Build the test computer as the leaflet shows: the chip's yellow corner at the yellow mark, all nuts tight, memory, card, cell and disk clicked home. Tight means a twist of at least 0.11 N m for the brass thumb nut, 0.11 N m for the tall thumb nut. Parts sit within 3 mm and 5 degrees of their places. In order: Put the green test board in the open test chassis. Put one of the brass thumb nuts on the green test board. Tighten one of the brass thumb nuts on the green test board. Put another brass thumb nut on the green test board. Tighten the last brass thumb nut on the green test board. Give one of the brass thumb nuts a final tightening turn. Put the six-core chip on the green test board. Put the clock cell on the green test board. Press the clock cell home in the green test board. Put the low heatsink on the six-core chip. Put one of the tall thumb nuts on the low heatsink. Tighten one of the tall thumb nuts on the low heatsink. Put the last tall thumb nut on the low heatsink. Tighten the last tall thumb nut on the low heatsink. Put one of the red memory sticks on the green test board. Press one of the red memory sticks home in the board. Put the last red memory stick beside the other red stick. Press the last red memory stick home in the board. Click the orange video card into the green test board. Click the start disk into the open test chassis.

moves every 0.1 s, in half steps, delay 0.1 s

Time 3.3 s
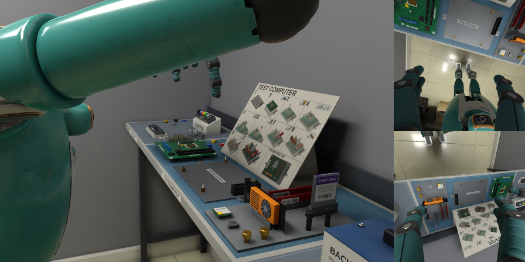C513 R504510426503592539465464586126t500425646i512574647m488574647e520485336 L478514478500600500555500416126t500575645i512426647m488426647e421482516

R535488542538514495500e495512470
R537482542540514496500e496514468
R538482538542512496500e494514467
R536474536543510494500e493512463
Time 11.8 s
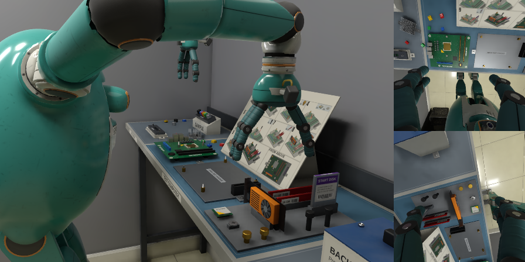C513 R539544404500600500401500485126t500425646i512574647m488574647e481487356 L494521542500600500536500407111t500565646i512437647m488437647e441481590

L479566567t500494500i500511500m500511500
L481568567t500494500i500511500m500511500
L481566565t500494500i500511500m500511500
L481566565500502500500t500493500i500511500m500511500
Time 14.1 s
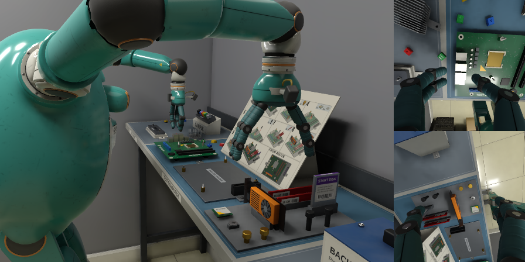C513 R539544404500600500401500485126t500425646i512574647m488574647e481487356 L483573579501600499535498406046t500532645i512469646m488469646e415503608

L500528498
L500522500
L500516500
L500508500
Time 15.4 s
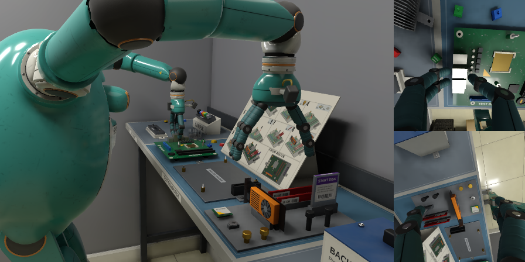C513 R539544404500600500401500485126t500425646i512574647m488574647e481487356 L483580579501600499535498406031t500524645i512476646m488476646e416507608

Lt500496500i500504500m500504500
Lt500496500i500504500m500504500
Lt500498500i500504500m500504500
Lt500501500i500504500m500504500
Lt500493498i500505499m500505499
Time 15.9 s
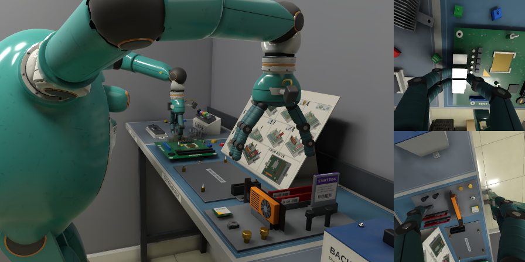C513 R539544404500600500401500485126t500425646i512574647m488574647e481487356 L483580579501600499535498406023t500520646i512481647m488481647e416507608

Lt500478490i500515494m500515494
Lt500466481i500524489m500524489
Lt500465479i500527487m500526487
Li500527487m500527487
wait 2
L500480500
L500462498
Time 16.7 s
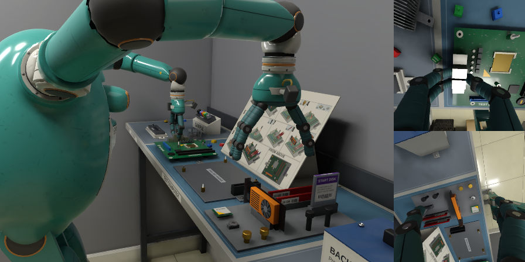C513 R539544404500600500401500485126t500425646i512574647m488574647e481487356 L483581579501600499535499406018t500517644i512482646m488482646e416507608

L505456489
L511460474500500500500
L521470450
L531484425
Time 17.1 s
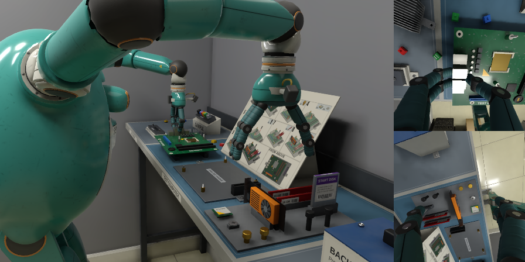C513 R539544404500600500401500485126t500425646i512574647m488574647e481487356 L484572576501600500535499406018t500518645i512483646m488482646e417504607

L537492412
L540496407e572506467
L540498407e574506461
L538498406496500499500e573510456
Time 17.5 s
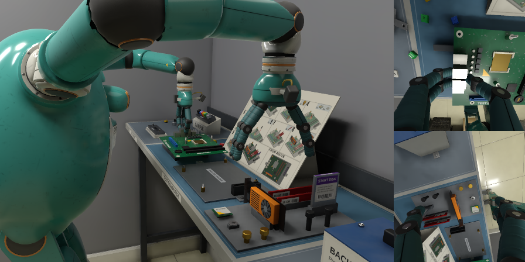C513 R539544404500600500401500485126t500425646i512574647m488574647e481487356 L491571558501600500535500406018t500518645i512483646m488482646e432506601

L536500408e570512452
L538498406e569508445
L538498408
L535500412
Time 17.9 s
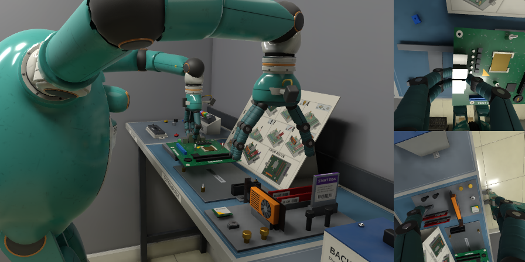C513 R539544404500600500401500485126t500425646i512574647m488574647e481487356 L500571537501600499535499406018t500518645i512483646m488483646e448508590

L531498425
L526498437
L519498451
L515498465
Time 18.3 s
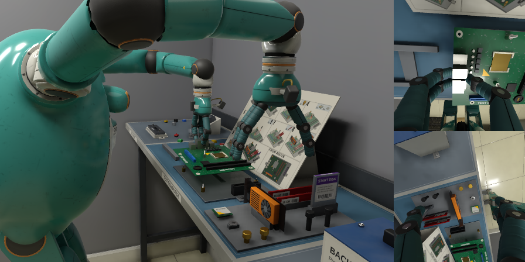C513 R539544404500600500401500485126t500425646i512574647m488574647e481487356 L507571520501600499535499406018t500518645i512483646m488483646e460509577

L509498482
hold
L500498500
hold
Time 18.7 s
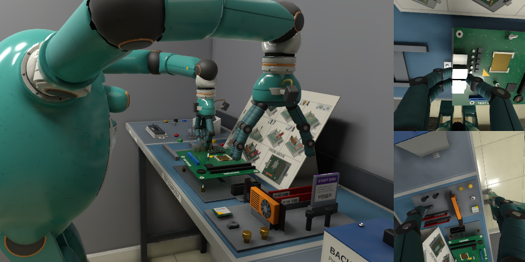C513 R539544404500600500401500485126t500425646i512574647m488574647e481487356 L509571515501600499535499406018t500518645i512483646m488483646e462509573

hold
L500510500495498497500
L502522500493498496500
L501524502492500498500
L503518503494500499500
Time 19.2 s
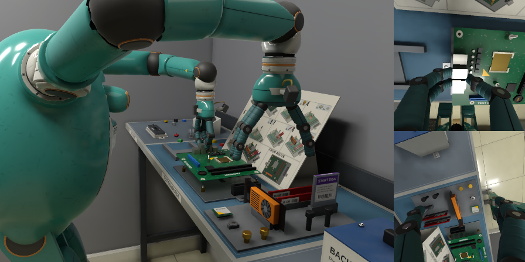C513 R539544404500600500401500485126t500425646i512574647m488574647e481487356 L510574515502600497536496407018t500518645i512483646m488483646e462511574

L501510502
L500502500496498499500
hold
L500498500498500500500
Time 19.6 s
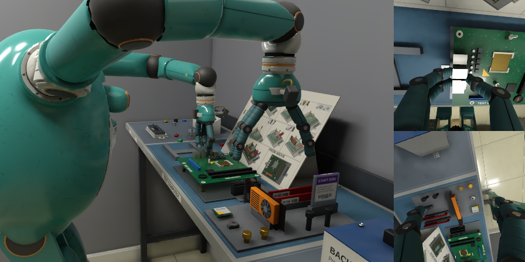C513 R539544404500600500401500485126t500425646i512574647m488574647e481487356 L510577516503600495536494407018t500518645i512483646m488483646e461513575

hold
hold
Rt500508500i500492500m500492500 L500502500
Rt500512500i500488500m500488500 L500506502498502500500
Rt500511500i500489500m500489500 L500508502
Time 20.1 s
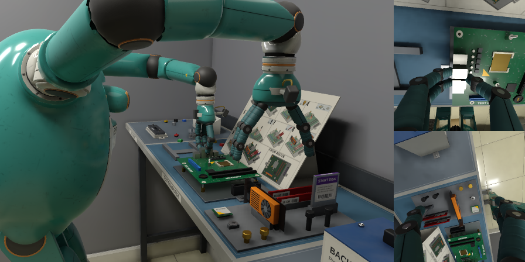C513 R539544404500600500401500485126t500427646i512572647m488572647e481487356 L510577516503600494536494407018t500518645i512483646m488483646e461514575

Rt500509499i500490499m500490499 L500506502
Rt500507500i500489500m500489500 L500506500
Rt500506500i500489500m500489500 L500506500
Rt500506500i500488500m500488500 L500506500
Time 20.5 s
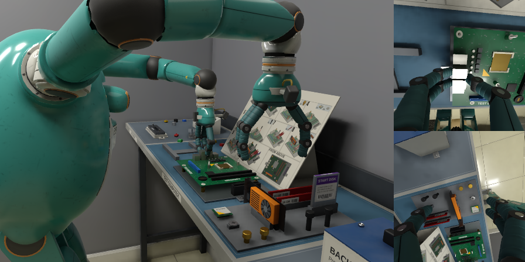C513 R539544404500600500401500485099t500441646i512557647m488557647e481487356 L510579516503600494536494407018t500518645i512483646m488483646e461515575

Rt500507500i500489500m500489500 L500506500
Rt500507500i500489500m500489500
Rt500508500i500488500m500488500
Rt500509500i500488500m500488500
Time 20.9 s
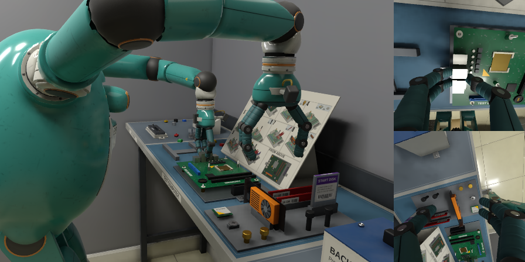C513 R539544404500600500401500485078t500448646i512543647m488543647e481487356 L510580516503600494536494407018t500518645i512483646m488483646e461515575

Rt500509500i500488500m500488500
Rt500509500i500488500m500488500
Rt500510500i500488500m500488500
Rt500512500i500494500m500494500
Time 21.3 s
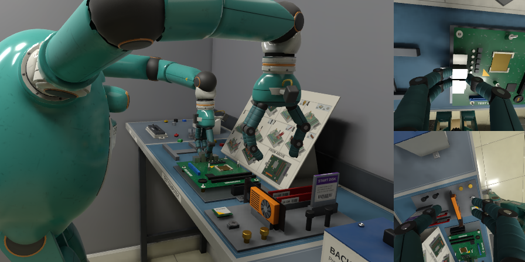C513 R539544404500600500401500485053t500459646i512529647m488529647e481487356 L510580516503600494536494407018t500518645i512483646m488483646e461515575

Rt500512500i500495500m500495500
Rt500513500
Rt500505499i500494499m500494499
Rt500515495i500486496m500486496
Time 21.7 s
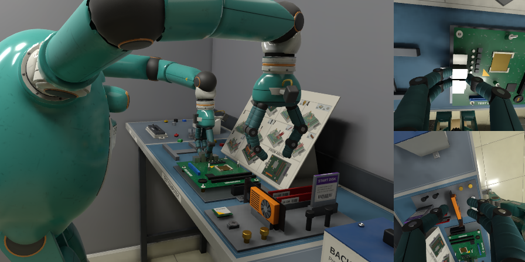C513 R539544404500600500401500485032t500473646i512521647m488521647e481487356 L510580516503600494536494407018t500518645i512483646m488483646e461515575

R496504499500488500500t500503500i500501500m500501500 L500500500t500481492i500514495m500514495
R490514498500466500500i500504501m500504501 Lt500501500i500501500m500501500
R483522494500446500500 Lt500501500i500499500m500499500
R480528491502432500500 Lt500502500i500497500m500497500
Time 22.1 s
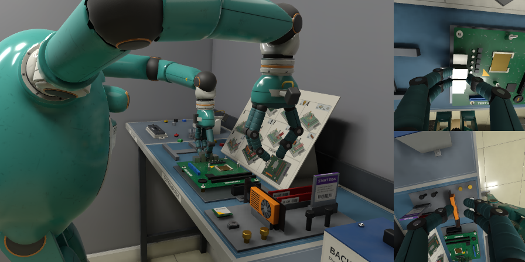C513 R538546404500600500404500473020t500480645i512517646m488517646e481487355 L510580516503600494536494407020t500519645i512482646m488482646e461515575

R478532490502424500500 L500486498500500500500t500502499i500496500m500496500
R477534492500422500500 L500462500t500507500i500492500m500492500
R477534492500422498500 L500444500t500517500i500484500m500484500
R475540492500422498500 L498440501t500523501i500477501m500477501
